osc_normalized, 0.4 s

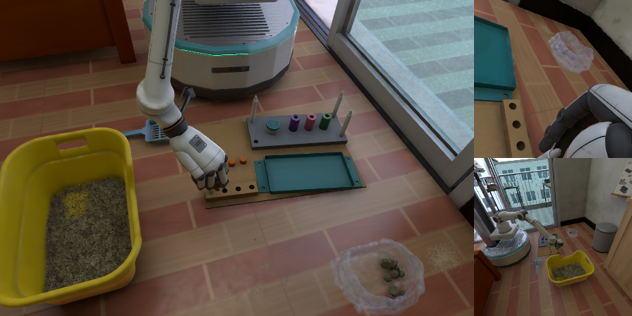R 740 -115 112, 0 1 -100, 65 76 0, 16, tips 21 48 177, 34 84 178, 9 86 178, -14 57 94, -31 55 84. Base. Camera 1289 -137 895, -61 11 -78, 14 99 4

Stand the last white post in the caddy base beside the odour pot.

[0.000, 0.000, 0.000, 0.000, 0.000, 0.000, 0.92, 0.000, -0.007, 0.001, 0.002, -0.006, -0.005, 0.000, -0.035, 0.000, 0.000, 0.000, 0.000, 0.000, 0.000, 0.000, 0.000, 0.000, 0.000]
